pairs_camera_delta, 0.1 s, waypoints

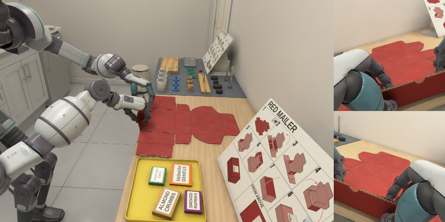R -118 36 1096, 17 66 73, 98 -16 -9, 12, tips 21 42 152, 30 81 153, 6 67 154. L -115 -34 1225, 16 98 12, -98 15 11, 12, tips 22 -46 152, 30 -83 154, 6 -73 154. Base. Camera 1460, 3 -88 -47

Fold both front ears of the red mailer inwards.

R: position x=-20 y=+2 z=-4 rotation rx=-0.3 ry=-0.3 rz=-0.2 grip=-4 thumb thumb_x=+0 thumb_y=+2 thumb_z=+0 index index_x=+0 index_y=-1 index_z=+0 middle middle_x=+0 middle_y=-3 middle_z=-1 | L: position x=-20 y=+1 z=-5 rotation rx=+0.5 ry=+0.7 rz=+0.3 grip=-3 thumb thumb_x=+0 thumb_y=-2 thumb_z=+0 index index_x=+0 index_y=+0 index_z=+0 middle middle_x=+0 middle_y=+1 middle_z=-1 | base forward=+0 left=+0 turn_left=+0.0
